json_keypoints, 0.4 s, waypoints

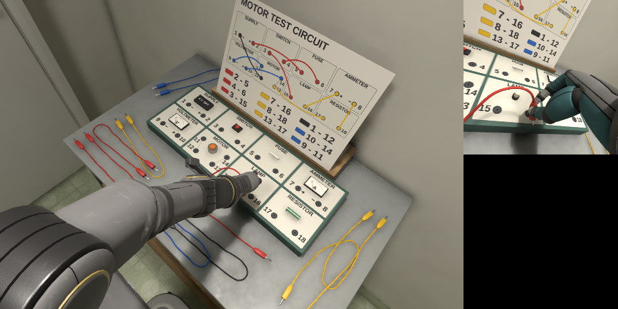R 497 82 100, 22 19 -96, 88 -47 11, 0, tips 13 30 104, 15 48 106, 5 38 53. Base. Camera 220 -93 744, 42 33 -84, 67 -74 4
{"arm": {"points": [470.0, 58.8, 215.1, 487.9, 86.6, 99.3, 505.5, 77.2, 101.5], "thumb": [13.2, 30.0, 104.3], "index": [15.2, 47.6, 106.0], "middle": [5.4, 37.9, 53.0]}, "base": [0.0, 0.0, 0.000]}

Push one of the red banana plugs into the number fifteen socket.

{"arm": {"points": [446.2, 81.5, 193.7, 504.5, 130.2, 100.3, 518.1, 115.8, 103.3], "thumb": [17.7, 48.3, 97.2], "index": [16.7, 29.0, 97.8], "middle": [5.4, 38.0, 52.9]}, "base": [0.1, 0.0, 0.000]}
